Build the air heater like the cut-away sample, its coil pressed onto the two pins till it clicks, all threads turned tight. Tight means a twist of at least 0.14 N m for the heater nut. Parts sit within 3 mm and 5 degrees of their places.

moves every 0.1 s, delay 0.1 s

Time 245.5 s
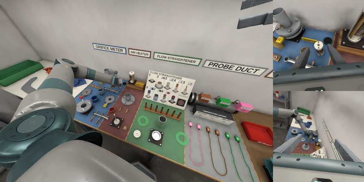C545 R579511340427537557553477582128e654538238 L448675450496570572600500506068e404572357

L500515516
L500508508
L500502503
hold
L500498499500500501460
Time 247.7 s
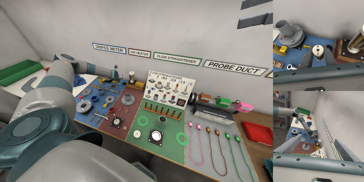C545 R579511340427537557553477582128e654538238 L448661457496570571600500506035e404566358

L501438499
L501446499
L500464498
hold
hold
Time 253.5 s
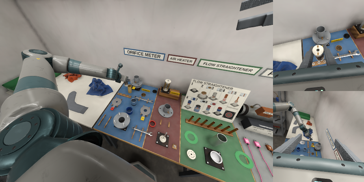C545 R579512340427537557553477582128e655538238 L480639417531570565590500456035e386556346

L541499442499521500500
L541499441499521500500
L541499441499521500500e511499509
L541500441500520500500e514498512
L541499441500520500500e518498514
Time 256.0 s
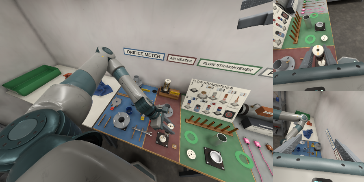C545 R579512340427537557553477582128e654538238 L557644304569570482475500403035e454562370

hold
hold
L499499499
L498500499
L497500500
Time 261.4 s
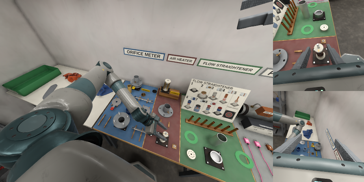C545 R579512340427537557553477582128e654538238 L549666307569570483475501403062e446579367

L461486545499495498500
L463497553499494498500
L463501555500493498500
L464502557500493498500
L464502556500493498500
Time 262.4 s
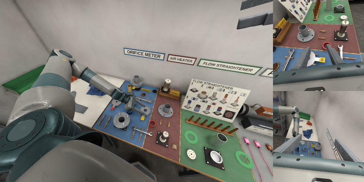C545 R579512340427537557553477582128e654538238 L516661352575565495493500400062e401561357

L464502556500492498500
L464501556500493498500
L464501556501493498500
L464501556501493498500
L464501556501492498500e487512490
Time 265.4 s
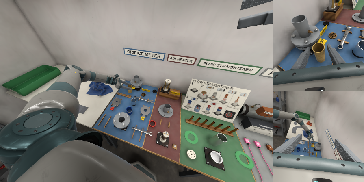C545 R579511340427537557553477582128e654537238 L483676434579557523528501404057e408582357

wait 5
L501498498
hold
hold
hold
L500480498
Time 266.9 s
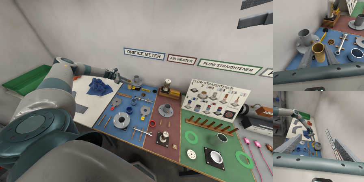C545 R579511340427537557553477582128e655538238 L483657433579557521525501403042e402570356

L520458463500507499500e481473490
L526471452500507499500e483483491
L529483444500506499500
L531489441500506500500
Re499501504 L532491441499506500500e492496495
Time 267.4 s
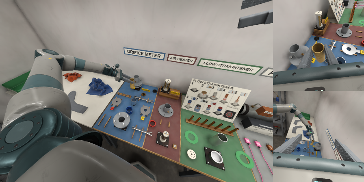C545 R579511340427537557553477582128e654537238 L493642416581557514516501401042e393558351

L532492441499506500500e495495497
L532492441500506500500e499496500
Re500501501 L531493441500506500500e504492503
L531492441500506499500e509490505
L531492441500506499500e512488508
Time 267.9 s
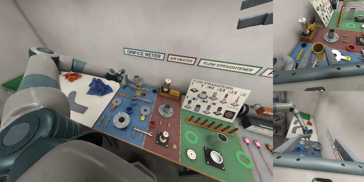C545 R579512340427537557553477582128e654538238 L508640390582557507508501400042e390555349

L531492441500506500500e515489510
L531493442500506500500e519489512
L531493442499506500500
L531493441499505500500
L531493441500505500500
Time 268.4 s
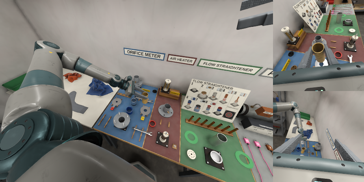C545 R579512340427537557553477582128e654538238 L522638365582557500499500400042e396550354

L531493441500506500500
L531493441500506500500e539496518
L531493441499506500500e543498518
L531494442500506500500e547500518
L532495443500506499500e553505517
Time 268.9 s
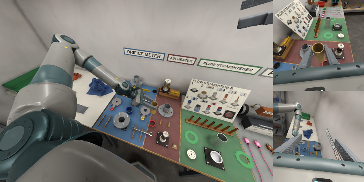C545 R579511340427537557553477582128e654538238 L536635340582557493491500400042e413546362

L536499446500506499500e556514516
L538502448500506499500e562517514
L537504449500505500500e565518511
L531504450500505500500e562516507
L517507456
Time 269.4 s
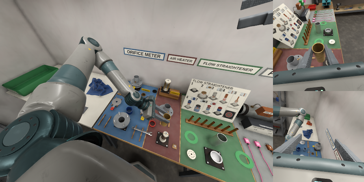C545 R579511340427537557553477582128e654538238 L552635317581557486483500401042e438550369

Re499501503 L504509465e523525501
L497507478499501499500e506520501
Le499512500
hold
hold
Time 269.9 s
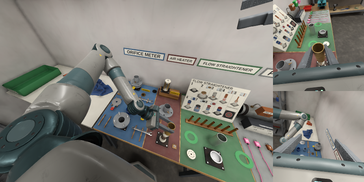C545 R579512340427537557553477582128e654538238 L555639305581556484480500402042e450559370

hold
hold
hold
L498500499
hold
L498500500
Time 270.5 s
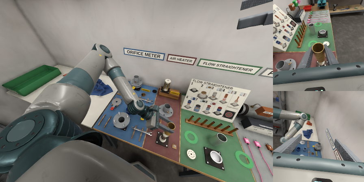C545 R579512340427537557553477582128e654538238 L555639305581556484480500402042e450559370

hold
hold
hold
L498501499501500500500e499502500
L497503498502500500500e496508500
L496512498e493519499
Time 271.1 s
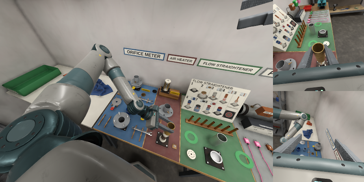C545 R579512340427537557553477582128e654538238 L554639306581557484480500402042e449559370

L497520499e494525498
L498525499e493528498
L499527500
L499533499
L499541499
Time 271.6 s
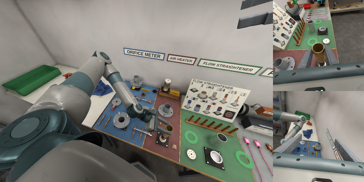C545 R579511340427537557553477582128e654538238 L554647305581557484480501402042e447569369

L499544499
L499542500
L499534500
L499525499
L499517499
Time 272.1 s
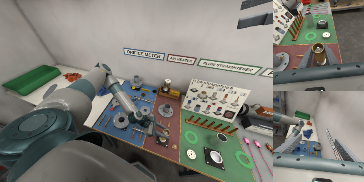C545 R579512340427537557553477582128e654538238 L554666306581557484480501402042e445585366

L499511499
L499507499
L499504499
L499502499
hold
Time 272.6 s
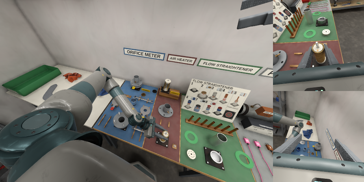C545 R579512340427537557553477582128e654538238 L554671305581557484480501402042e445590365

hold
L499499499
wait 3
L499499499500500500527
hold
hold
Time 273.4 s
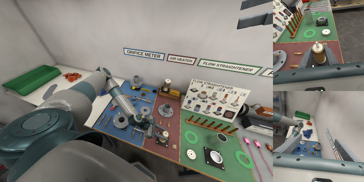C545 R579512340427537557553477582128e654538238 L553671305581557485480501402051e445590365

hold
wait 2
L486486503
L474473505
L476463506500499500500
L491465503500497500503
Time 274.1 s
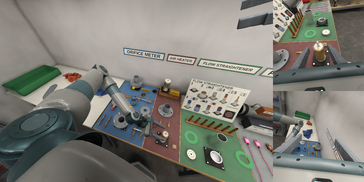C545 R579512340427537557553477582128e654538238 L548666307581557485481501402069e440586365

L519477500500496500500
L544491497500495500500
R502500499 L559501494500495499500
L563504493500494499504
L562504493500494499500
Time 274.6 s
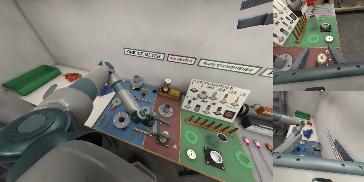C545 R579512340427537557553477582128e654538238 L562659307582557490487501401076e451581367

L561503493500494499500
L560504493500494499500
L560504493500494499504
L561503494500493499500
L561503494500493499500
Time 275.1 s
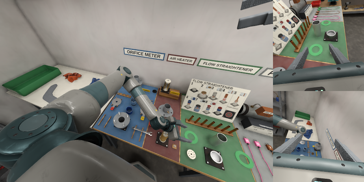C545 R579511340427537557553477582128e654538238 L589661304583556497496501400080e478587362

L561504494500494499500
L560504493500494499504
L560504493500494499500
L559503494500494499500
L554502495500494499500
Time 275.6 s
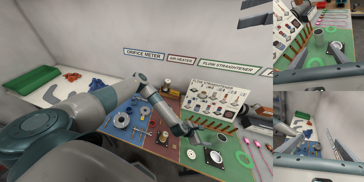C545 R579512340427537557553477582128e653538238 L617664302584555505506500400084e501591352

L546502496500495499500
L529501497
hold
hold
hold
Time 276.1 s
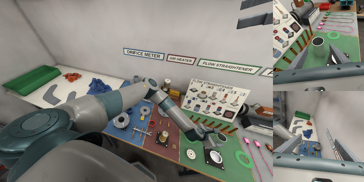C545 R579512340427537557553477582128e653538239 L632665301584554509511500401084e515593342

hold
hold
hold
L516509501
L532519503
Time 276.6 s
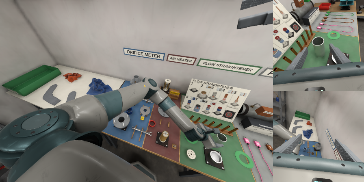C545 R579512340427537557553477582128e653538239 L633665301584554509511500401084e515593342

L541524503
L539523503
L531518503
L522513502
L512507501
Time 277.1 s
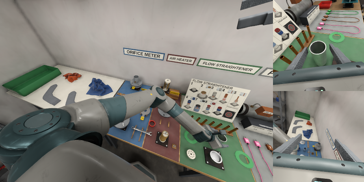C545 R579512340427537557553477582128e653538239 L649675303584554509511500401084e524598331

hold
L500500500500499500500
L499499499500499500460
L499499499500500500460
L498498500500500500460
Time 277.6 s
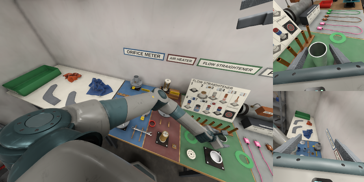C545 R579512340427537557553477582128e653538239 L651676303584554510511500401067e526599327

L498498500500500500460
L498498500500500500490
L498498500500500500490
L498498500500500500490
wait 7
L498497500
hold
hold
hold
L498480499
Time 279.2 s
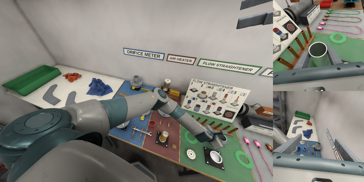C545 R579512340427537557553477582128e653538239 L651676303583554509511500401056e526599328

L496462499500501500500
L490447500500503500500
L480445500500505500500
L465452501500505499500
L452462501500506499500
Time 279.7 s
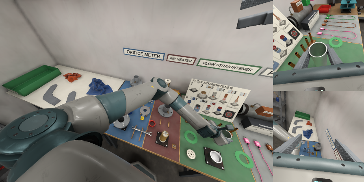C545 R579512340427536557553477582128e653538239 L647659303584554506508500400056e525587335

L442472501500506499500
L439476502500506500500
L438478501500505500500
L438479501500505500500
L438480501500506500500
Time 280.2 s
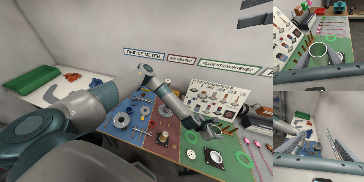C545 R579512340427537557553477582128e653538238 L623647303584554500500500400056e509576352

L437480501500506500500
L437479502500506500500
L437479501500505500500
L437480502500505500500
L437481501500506500500
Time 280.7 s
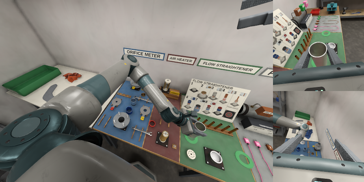C545 R579512340427537557553477582128e654538238 L596639304584554493492500400056e488569363

L437484502500506500500
L436487502500506500500
L438496505500506500500
L441504507500505500500
L452511503500504500500
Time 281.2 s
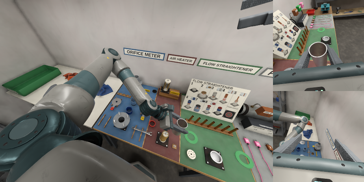C545 R579512340427537557553477582128e654538238 L569634305583554486483500401056e462563370

L463513497
L479510494
L491505495500501500500
hold
hold
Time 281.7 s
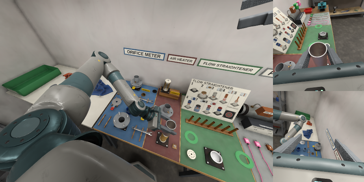C545 R579512340427537557553477582128e654538238 L558638305583554483480500402056e446567369

hold
hold
hold
hold
L499499498
hold
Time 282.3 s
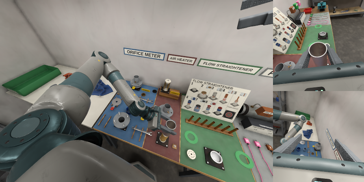C545 R579512340427537557553477582128e654538238 L558639305583554483480500402056e446567369

hold
hold
L500510499
L501521499
L501528499
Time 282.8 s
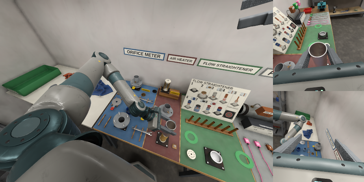C545 R579512340427537557553477582128e654538238 L558641304583554483480500402056e446568369

L500527500
L499533500
L498541499
L498549499
L498550499
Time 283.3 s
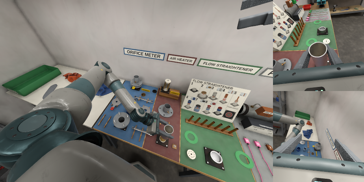C545 R579512340427537557553477582128e654538238 L558657304583554483480500402056e446582367

L498541499
L498529499
L499517499
L499510499
L499507500
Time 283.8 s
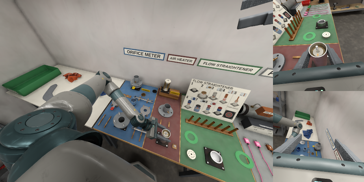C545 R579512340427537557553477582128e654538238 L558672304583554483480500402056e444596362

L499504499499500500500
L499502499
hold
hold
L499498499
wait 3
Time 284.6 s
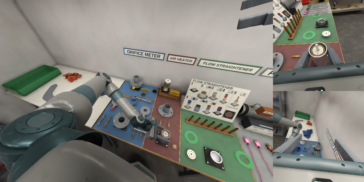C545 R579512340427537557553477582128e654538238 L558674304583554483480500402056e444597362

L499499499500500500526
hold
hold
hold
hold
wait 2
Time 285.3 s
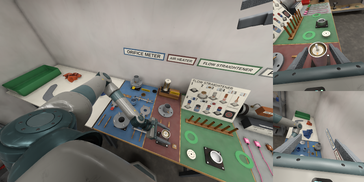C545 R579512340427537557553477582128e654538238 L558674304583554483480500402082e444597362

L485486503
L471472505
L463457506500499500500
L469451504500498500500
L491450502500497500500
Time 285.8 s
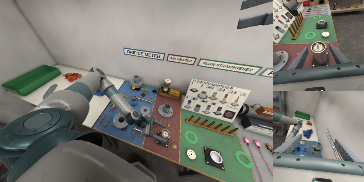C545 R579512340427537557553477582128e654538238 L549664306583554483481500402082e436590363

L517454499500496501500
L539465490500495502500
L550477480501494502500
L550487468501494502500
L546494460501494501500
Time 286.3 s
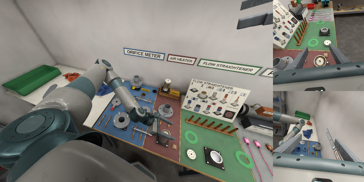C545 R579512340427537557553477582128e654538238 L560648303582556490488500401082e448578368

L538505457500493501500
L532519458500493501500
L525535467500493502500
L521548476500493502500
L517556485500494501500
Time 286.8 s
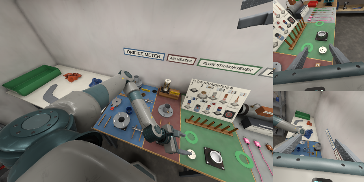C545 R579511340427537557553477582128e654538239 L576655287581558498498500400082e479593360

L515558488500494501500e513545472
L512554491501495501500
L510546491501496501500
L506530494
L502514497
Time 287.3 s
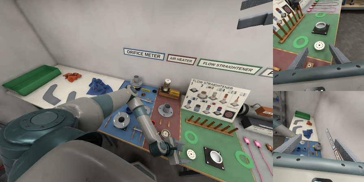C545 R579512340427537557553477582128e654538239 L583679282580560505506500400082e486612348

hold
hold
hold
hold
hold
L512508500500499500500
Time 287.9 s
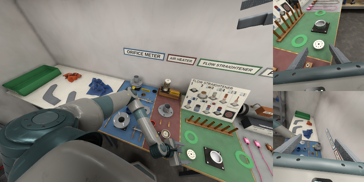C545 R579512340427537557553477582128e654538239 L583681281580560505506501400082e487615346

L524516501
L530521501
L528520502499500500500
L522516501
L516511501
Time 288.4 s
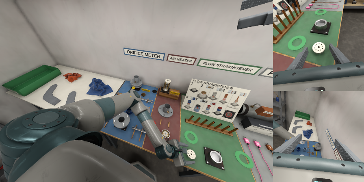C545 R579512340427537557553477582128e654538239 L593688282580560506507500400082e492617342

L508506500
L503502500
hold
L499499500500500500460
L499499500500500500460
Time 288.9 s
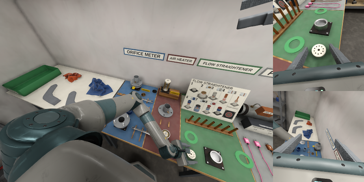C545 R579512340427537557553477582128e654538239 L597691282580560505507499400082e494618340

L499499500500500500460
L499499500500500500490
L499499500500500500490
L499499500500500500490
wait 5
L498482499
L498465499
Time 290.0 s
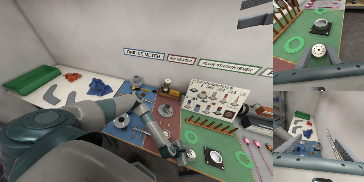C545 R579512340427537557553477582128e654538239 L597691282580560505507499400054e494618340

L495449501
L489445504
L479447510
L469452516501500499500
L462457520
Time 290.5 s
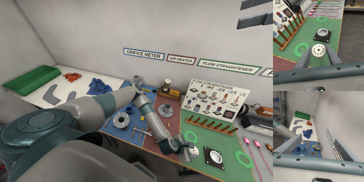C545 R579512340427536557553477582128e653538239 L593670284580560505507499400054e495607348

L459461522
L457463523e464467528
L456467525e459467527
L456475529
L456485533
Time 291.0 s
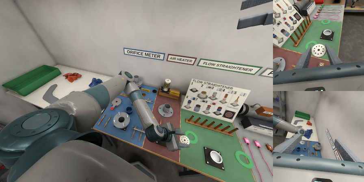C545 R579512340427537557553477582128e654538238 L574653295580560505507500400054e480593360

L455494534
L455501529
L460505517
L468507504
L481505498
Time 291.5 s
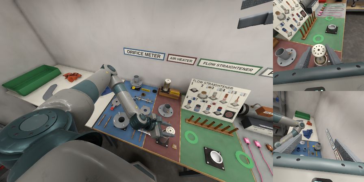C545 R579511340427537557553477582128e654538238 L556652306580559505507500400054e454586366

hold
hold
hold
hold
L499501499
